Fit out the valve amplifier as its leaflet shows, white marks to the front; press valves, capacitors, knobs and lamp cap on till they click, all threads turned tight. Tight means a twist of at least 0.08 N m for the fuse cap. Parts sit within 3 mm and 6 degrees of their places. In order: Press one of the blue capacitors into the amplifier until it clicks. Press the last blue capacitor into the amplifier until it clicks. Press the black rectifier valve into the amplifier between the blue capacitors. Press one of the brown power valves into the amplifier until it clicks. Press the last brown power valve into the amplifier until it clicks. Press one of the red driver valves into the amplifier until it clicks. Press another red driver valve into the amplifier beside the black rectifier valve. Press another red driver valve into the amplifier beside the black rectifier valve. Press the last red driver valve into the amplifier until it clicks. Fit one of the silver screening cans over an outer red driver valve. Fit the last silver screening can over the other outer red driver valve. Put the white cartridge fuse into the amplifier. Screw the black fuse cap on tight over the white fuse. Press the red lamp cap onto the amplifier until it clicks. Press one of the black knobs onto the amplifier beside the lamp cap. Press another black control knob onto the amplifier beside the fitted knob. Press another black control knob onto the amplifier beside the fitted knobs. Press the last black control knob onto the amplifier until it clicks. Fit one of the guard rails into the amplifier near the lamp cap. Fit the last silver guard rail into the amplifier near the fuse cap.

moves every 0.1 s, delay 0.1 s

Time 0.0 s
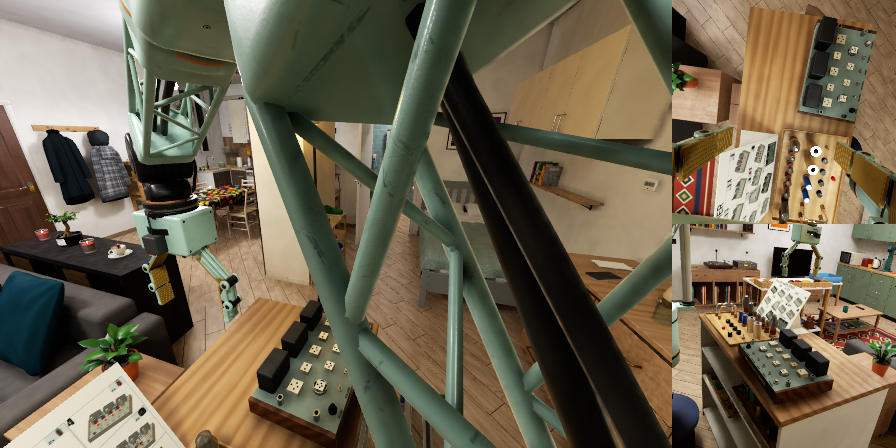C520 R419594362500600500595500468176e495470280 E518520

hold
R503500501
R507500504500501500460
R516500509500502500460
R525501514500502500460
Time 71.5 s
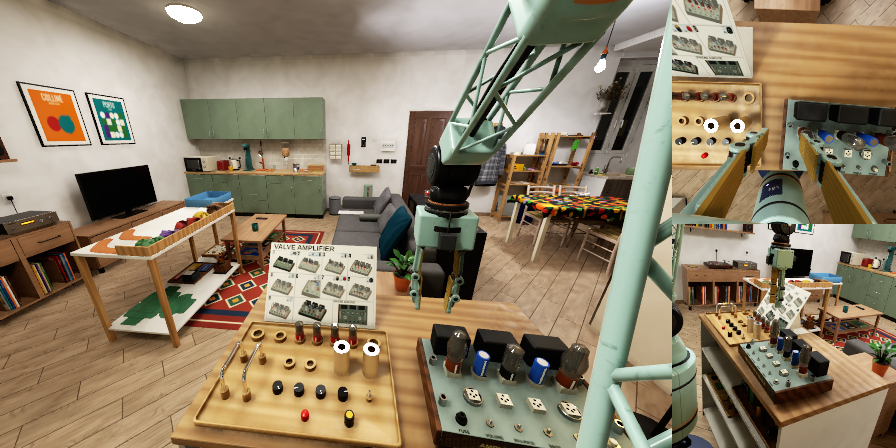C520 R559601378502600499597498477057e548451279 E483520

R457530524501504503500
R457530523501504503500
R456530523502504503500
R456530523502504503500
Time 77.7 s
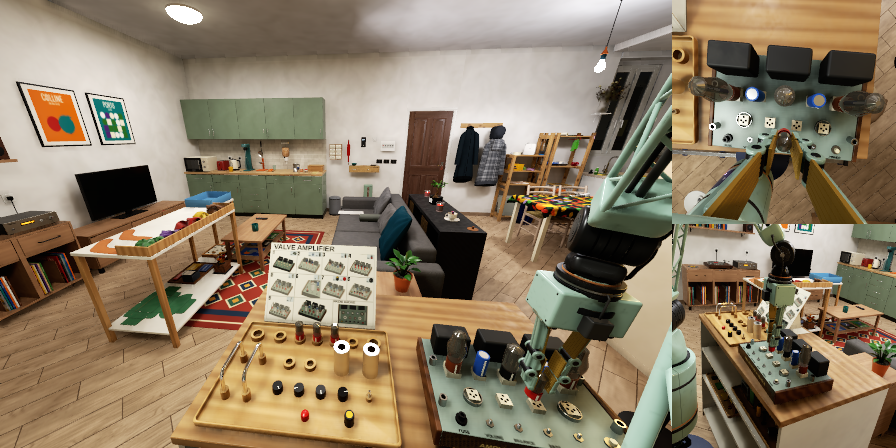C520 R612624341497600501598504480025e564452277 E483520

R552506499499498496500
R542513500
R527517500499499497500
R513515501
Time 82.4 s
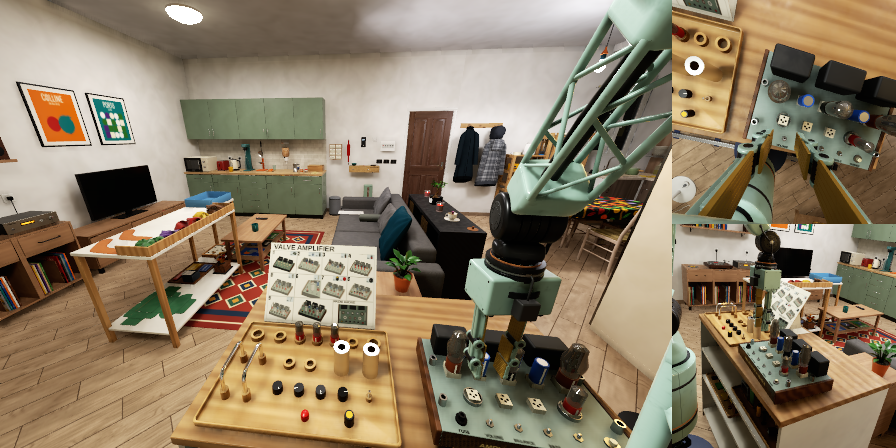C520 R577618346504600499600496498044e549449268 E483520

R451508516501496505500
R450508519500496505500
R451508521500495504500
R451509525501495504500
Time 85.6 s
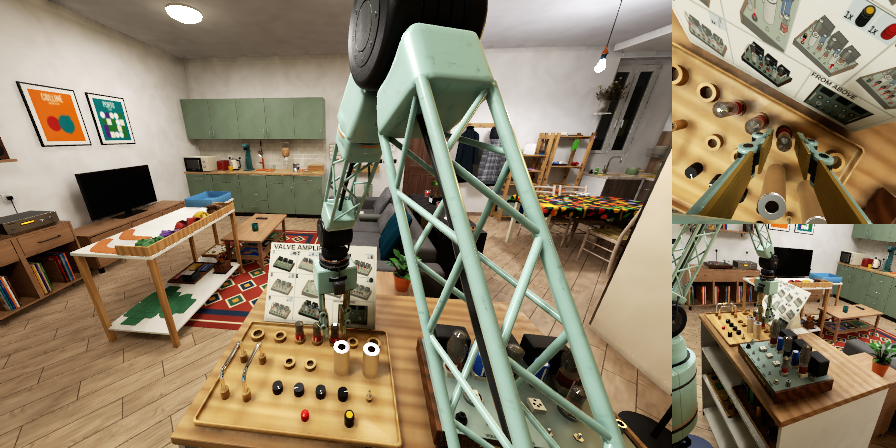C520 R498649405500600500597500525044e520473334 E483520

hold
R500500500500500500460
R500501500500500500460
R500500500500500500460
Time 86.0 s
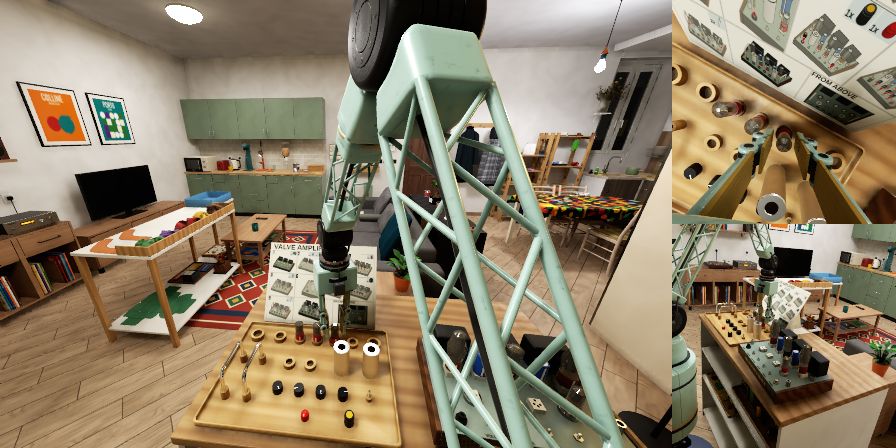C520 R498649405500600500597500525037e520473334 E483520

R500500500500500500469
hold
hold
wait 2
R500495500
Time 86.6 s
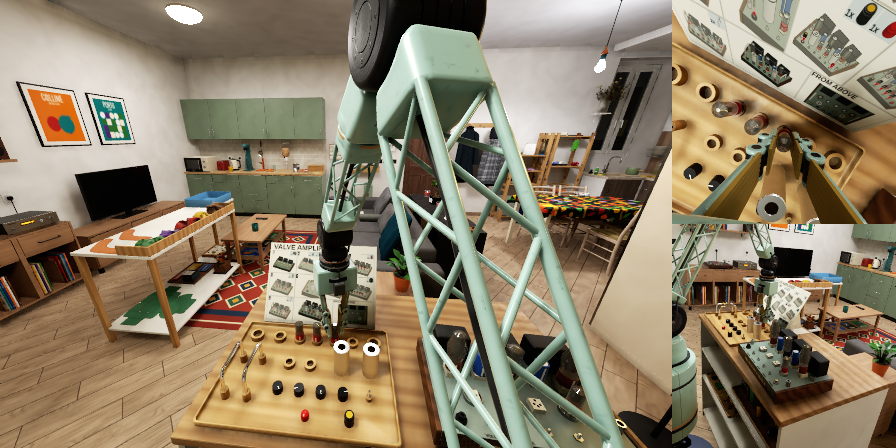C520 R498649405500600500597500525025e520473334 E483520

R500488500
R501477499
R501468498
R506459492
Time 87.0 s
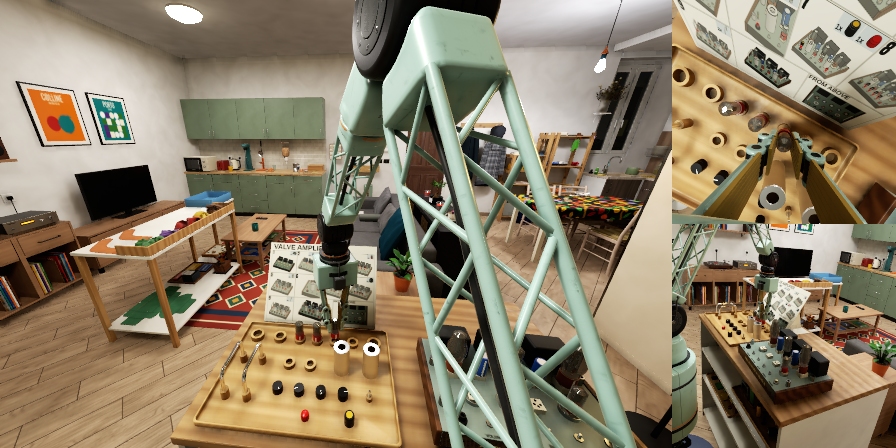C520 R498642405500600501597500525025e521470330 E483520

R511455485
R519461473499502500500
R526472465499505500500
R531485459498505500500
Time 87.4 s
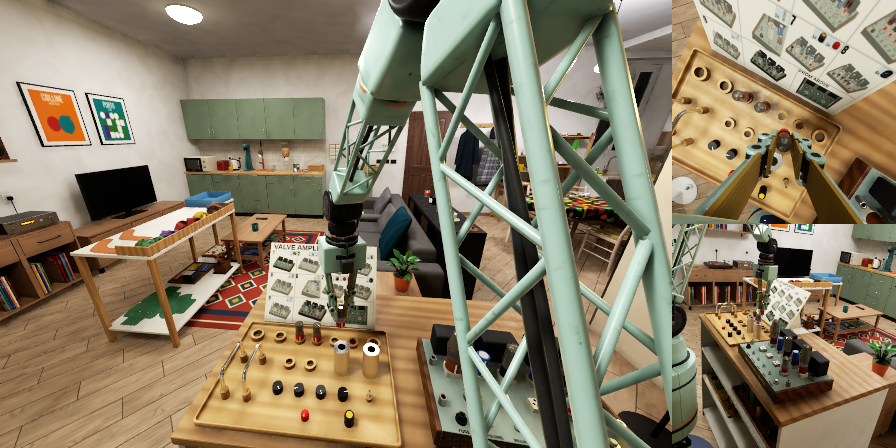C520 R506624394499600502598500522025e529460309 E483520

R533493456498505499500
R535500457498505499500
R537502457498505498500
R540503459498505498500
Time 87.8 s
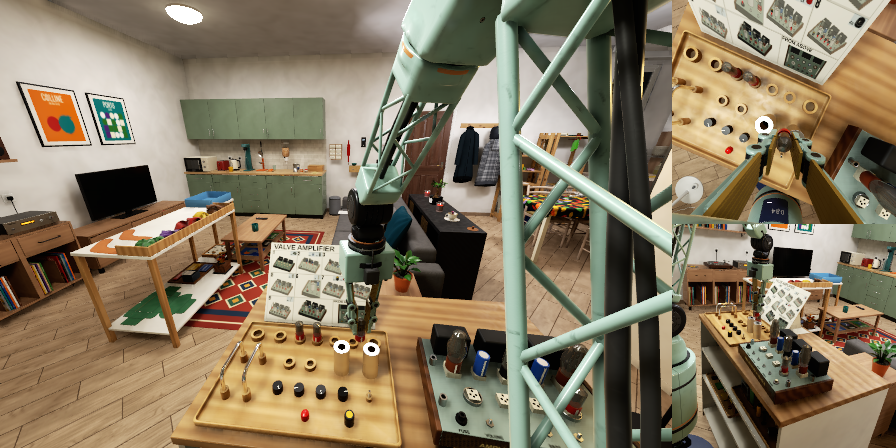C520 R520623376498600502599501515025e537454293 E483520

R541503460498505498500
R543503463498505498500
R545504466498505498500
R547504469498505498500
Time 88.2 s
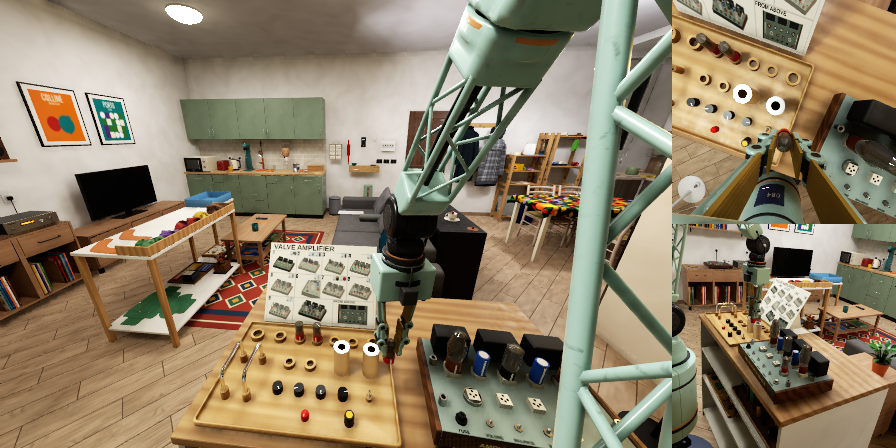C520 R535623362497600502600502509025e542452283 E483520

R549504472498505497500
R549503476498505496500
R549503480498505496500
R549504484498505496500
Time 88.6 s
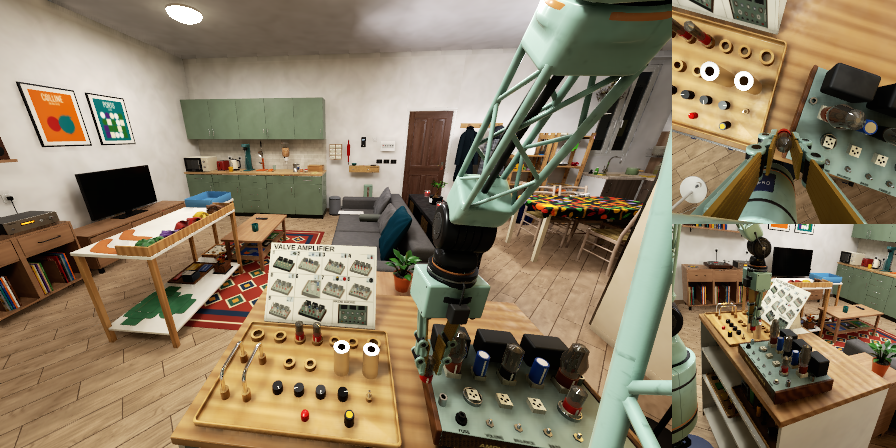C520 R556625351497600502600503502025e547450275 E483520

R550503487498505496500
R550503489498505496500
R551503491498505496500
R553503494499504496500
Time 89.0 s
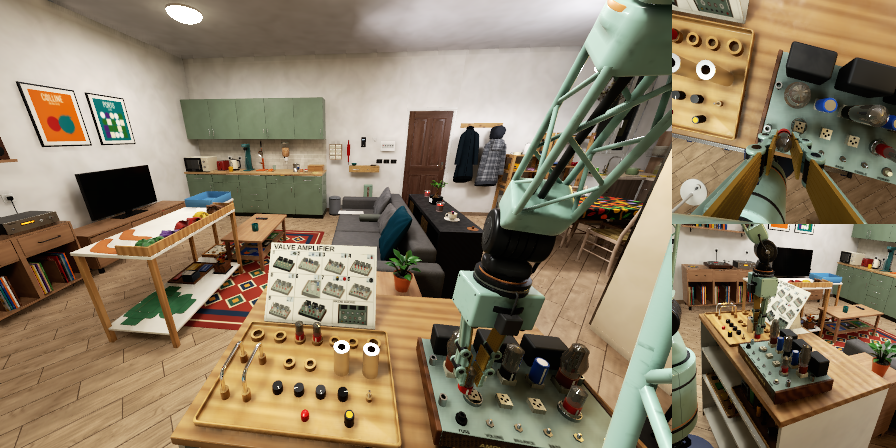C520 R579626345496600501600504494025e553450274 E483520

R555504496499504496500
R556504497498505496500
R556504499498505496500
R552504500498504496500
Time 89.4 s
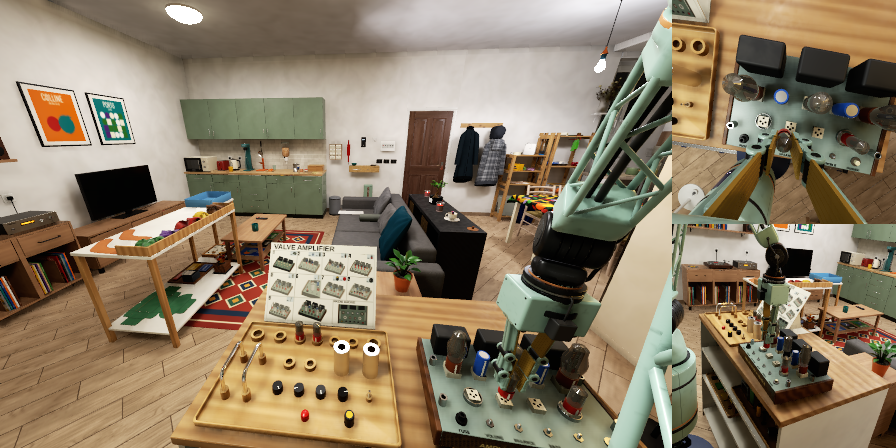C520 R602627344496600501599504487025e563452280 E483520

R545505500499504496500
R533507500499503496500
R518509500
R507509500
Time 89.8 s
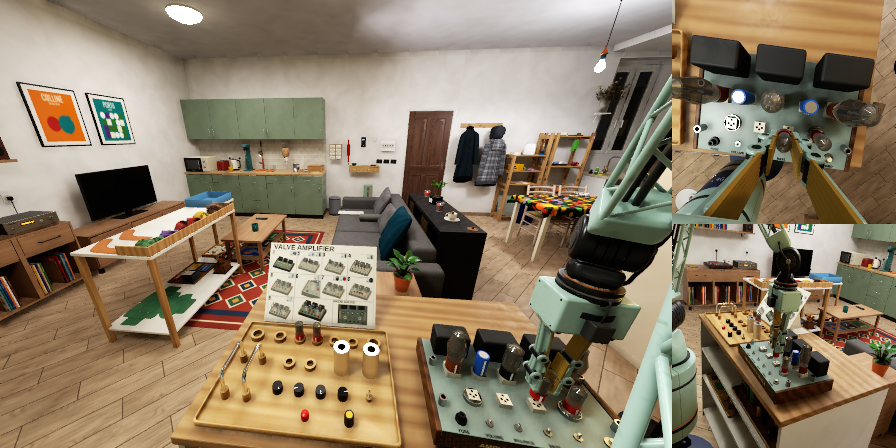C520 R616629344498600500599502483025e569454284 E483520

hold
R500501500
hold
hold
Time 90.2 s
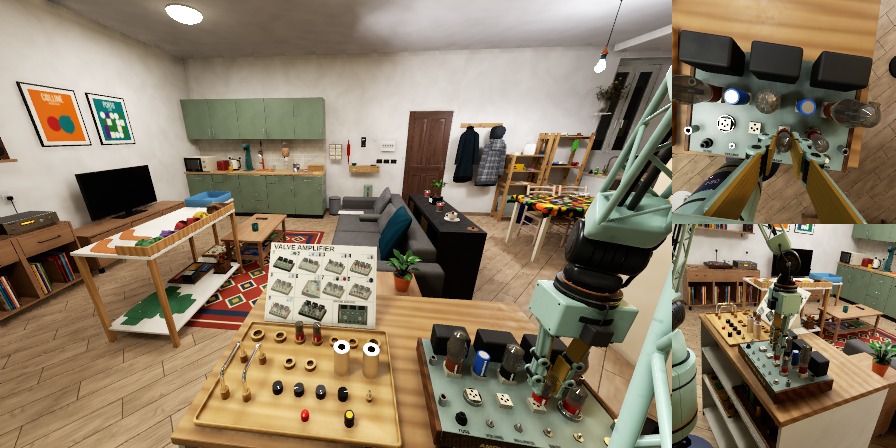C520 R617631344500600500599500483025e571454285 E483520

R500500500500495500500
R500500500500490500500
R500500500500487500500
R500500500500488500500
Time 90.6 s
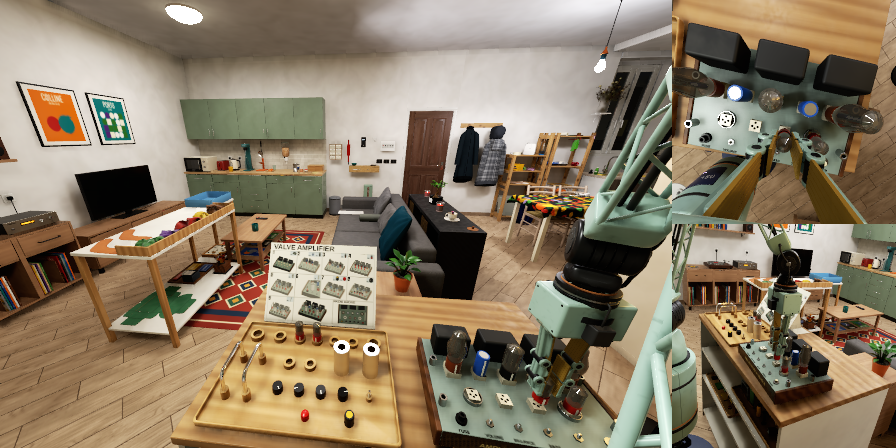C520 R617631344500600500600500493025e571454285 E483520

R500500500500493500500
hold
hold
R500501500
R500502500
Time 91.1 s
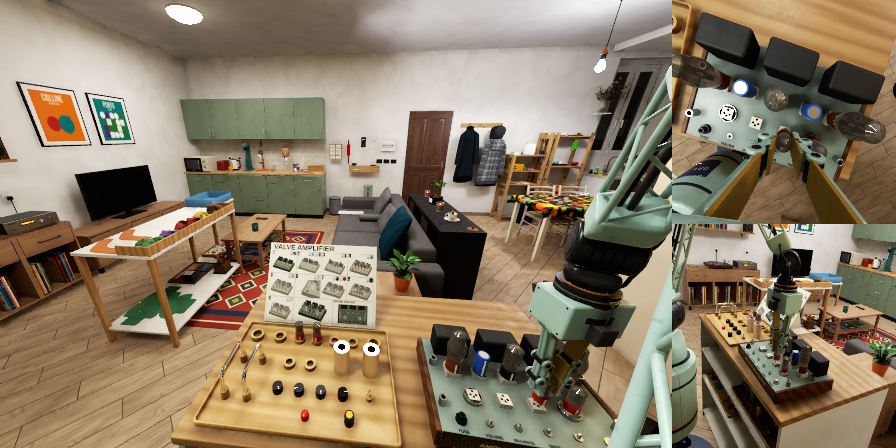C520 R617631344500600500600500502025e571454285 E483520

R501504500
R501505500
R500505500
R499505500
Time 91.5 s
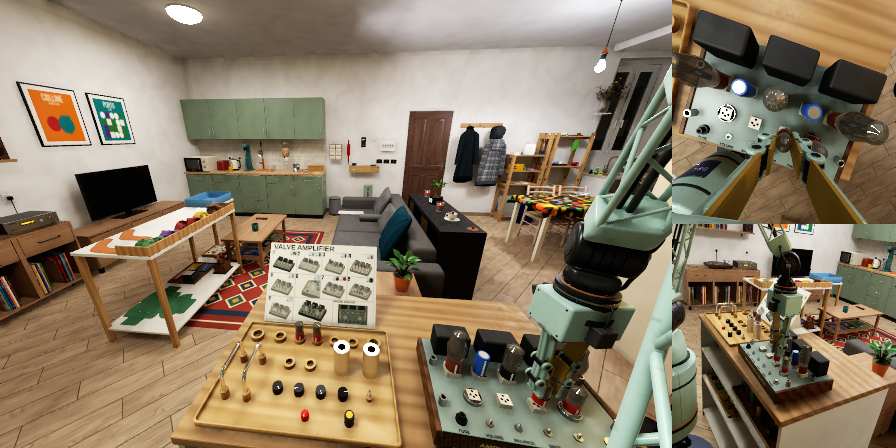C520 R617633344500600500600500502025e572455287 E483520

R500505500
R500505500
R500506500
R500507500
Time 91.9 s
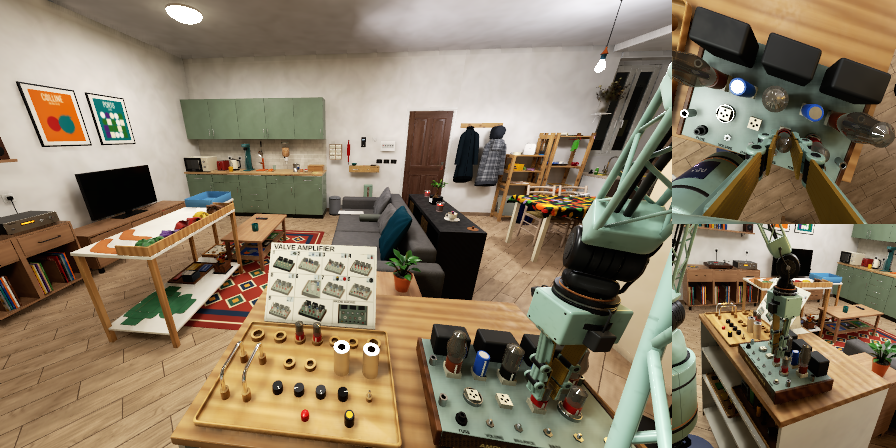C520 R617634344500600500600500502025e573455288 E483520

R500508500
R500509500
R500510500
hold
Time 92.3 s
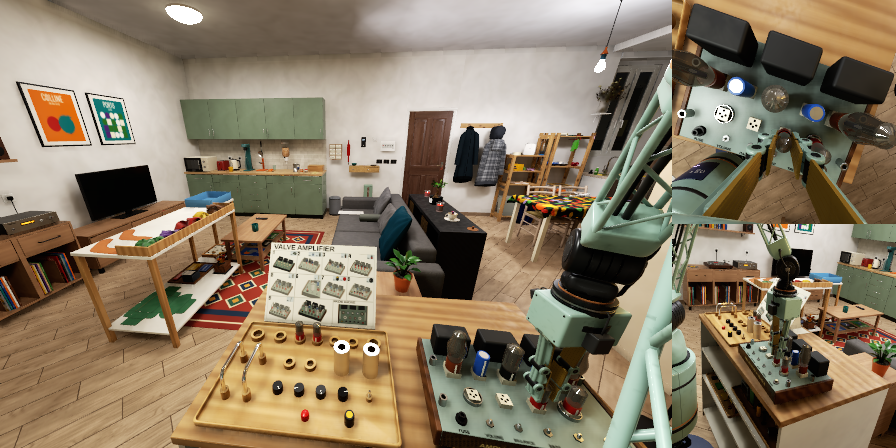C520 R617636344500600500600500502025e574456289 E483520

hold
R500504500
R500502500500500500516
R500501500
hold
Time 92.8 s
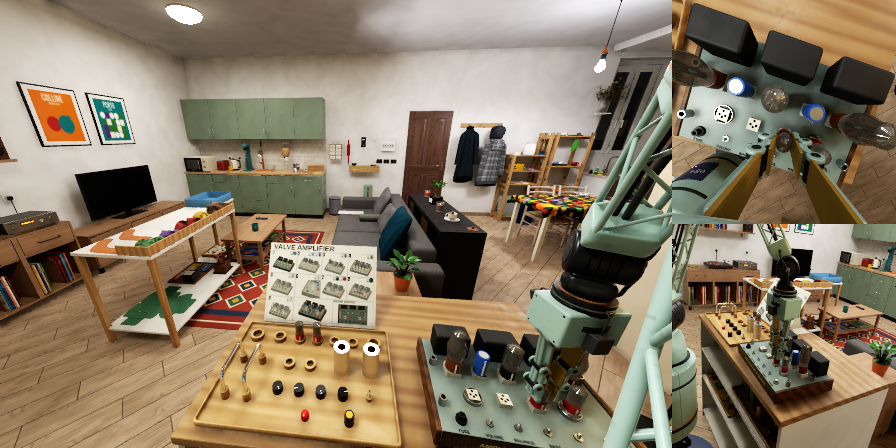C520 R617636344500600500600500502032e574456289 E483520

hold
hold
hold
R500495500
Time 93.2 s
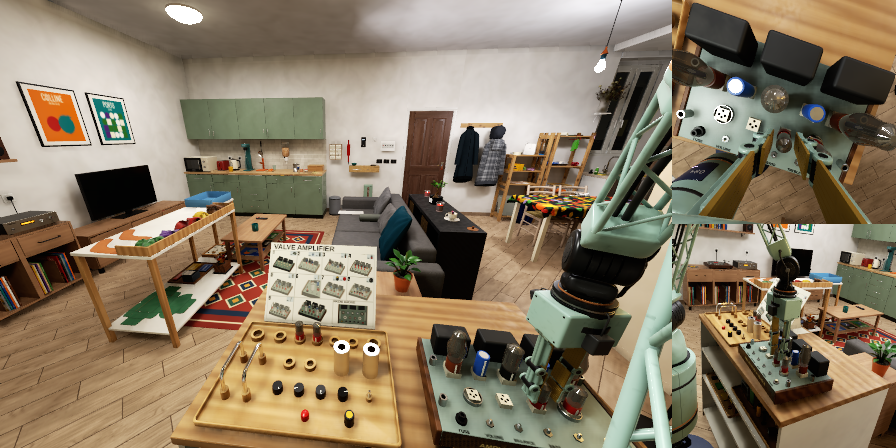C520 R617636344500600500600500502042e574456289 E483520

R500488500
R500477499
R499467500
R491459500
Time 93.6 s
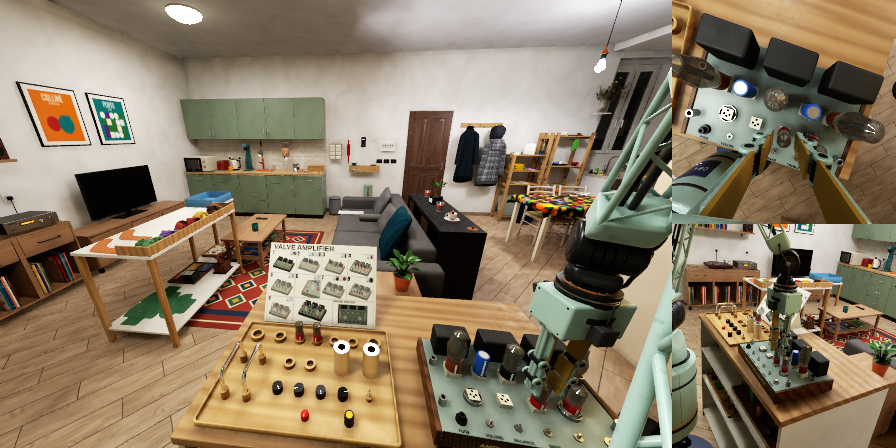C520 R617629343500600501600500502042e570454285 E483520

R481457500
R465468500499501501500
R452485499499503501500
R445499501499503501500
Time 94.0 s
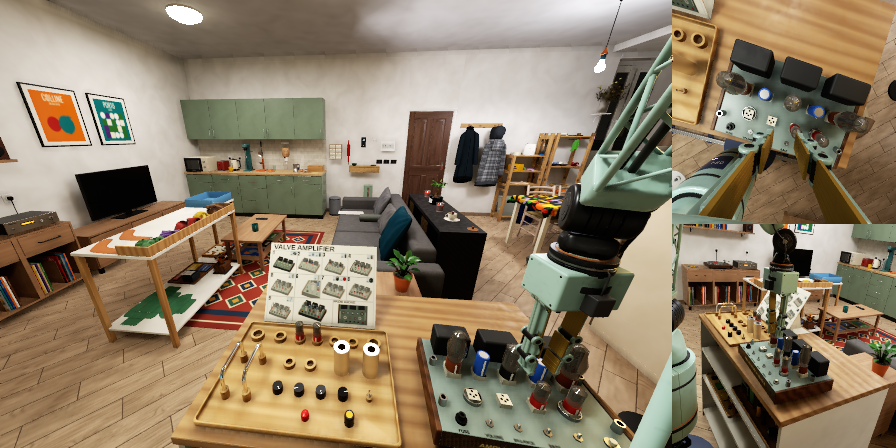C520 R606613344501600500600499500042e558450271 E483520

R443505501500503502500
R444508502500503503500
R445508503
R446508504501502504500
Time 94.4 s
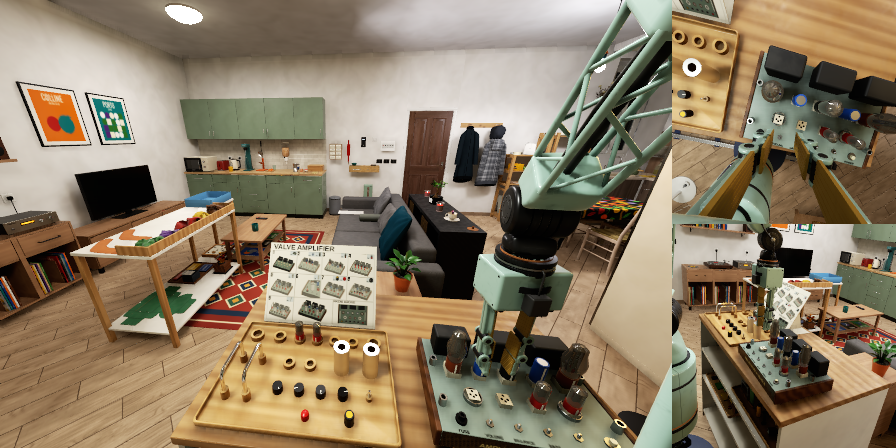C520 R583615345503600499600497496042e550449266 E483520

R448509507501503504500
R449508508500503504500
R450508510500503504500
R451508512500503505500
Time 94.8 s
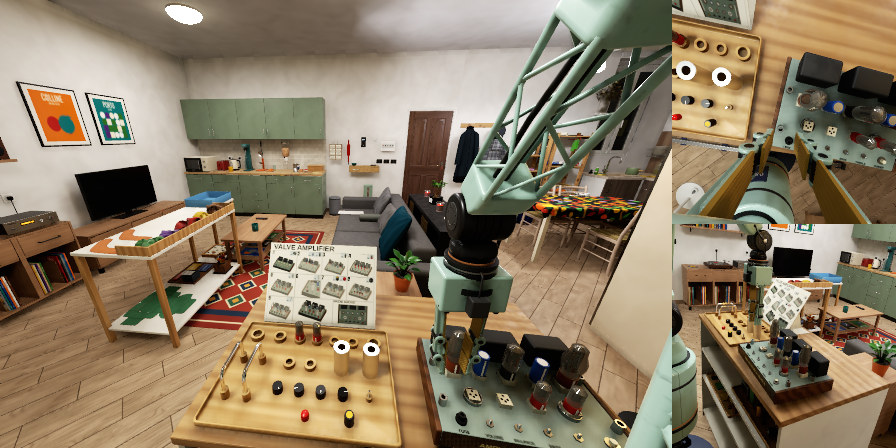C520 R561618348504600499600496492042e547449266 E483520

R450509515501503505500
R449509519
R449509522500503504500
R450509526500503504500
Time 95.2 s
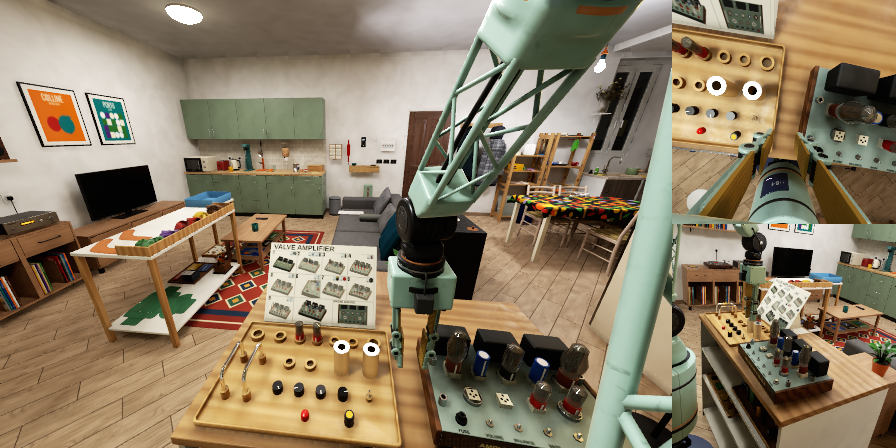C520 R538622357504600500599496487042e542451277 E483520

R451510529500503505500
R452509530501503505500
R454509534501503504500
R455509536501503503500
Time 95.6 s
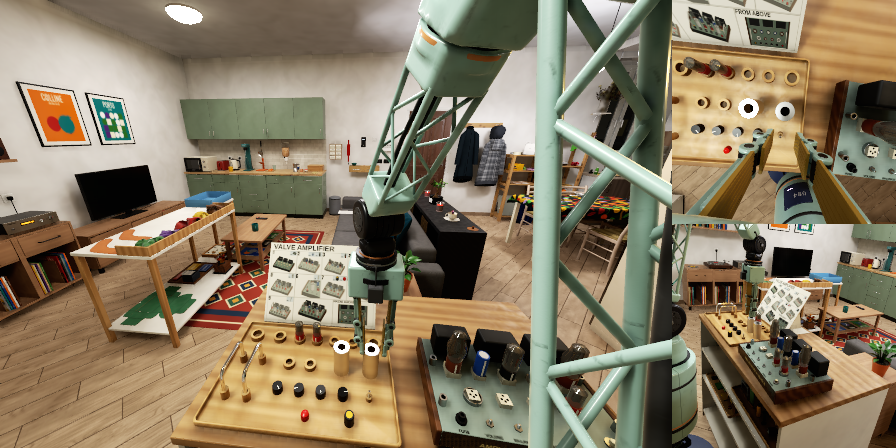C520 R520625368503600499599497483042e536453289 E483520

R458510538501503503500
R459509539501503503500
R460509541501503503500
R461509542502503503500
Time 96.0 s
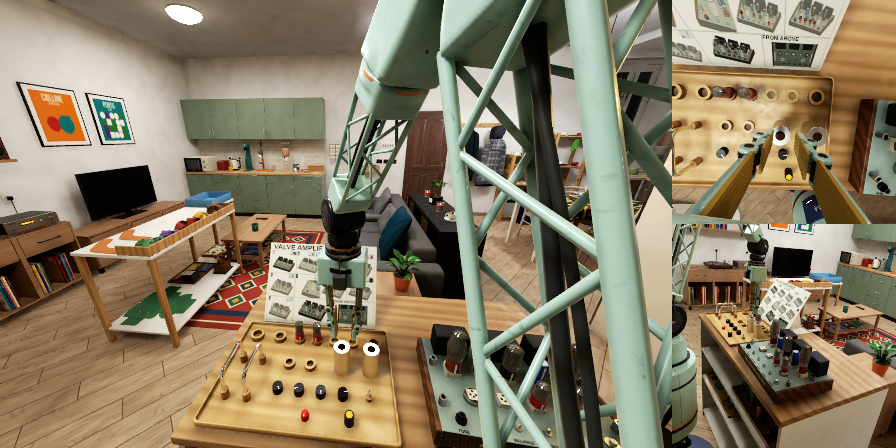C520 R501629386502600498598497478042e525460309 E483520

R462509543502503503500
R465508540502502502500
R470509535502502502500
R478509526502502502500
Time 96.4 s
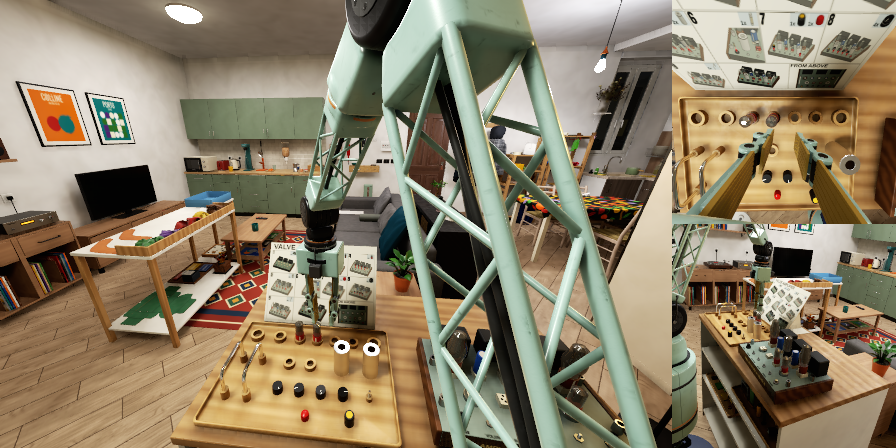C520 R488632401502600498597498475042e519466320 E483520

R489511514
R496511505
hold
hold
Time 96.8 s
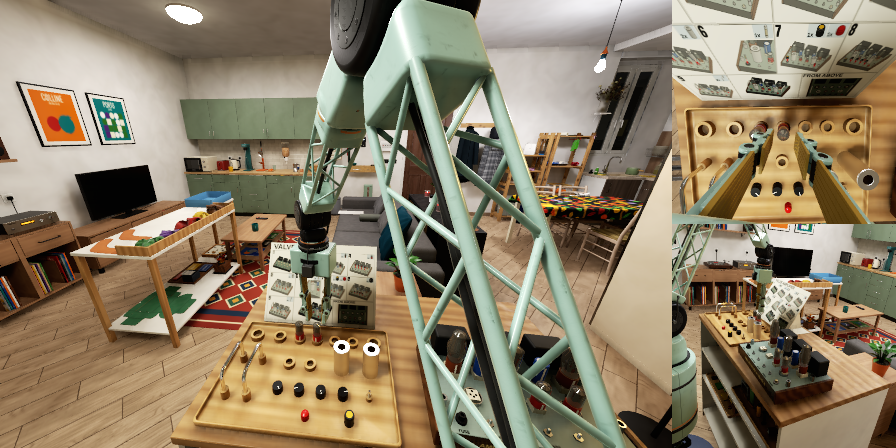C520 R483636407501600499596499474042e514470327 E483520

hold
R500501500
hold
hold
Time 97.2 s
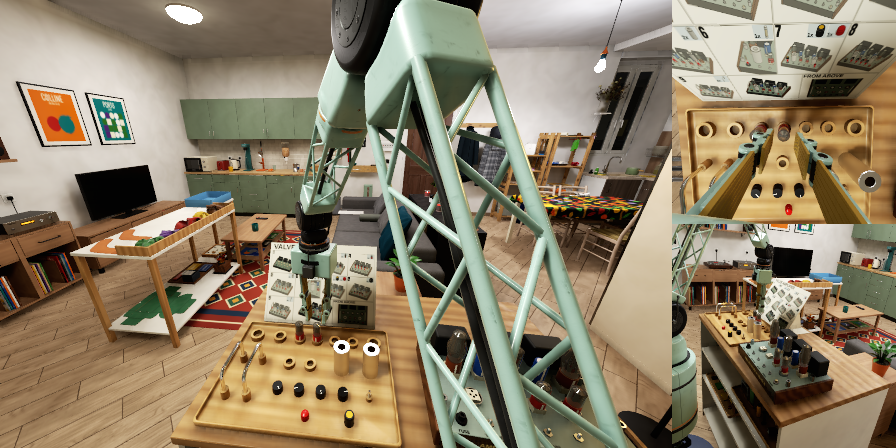C520 R483636407500600500596500474042e515470327 E483520

R500502500
R500506500
R499513500
R499519500
R500523500
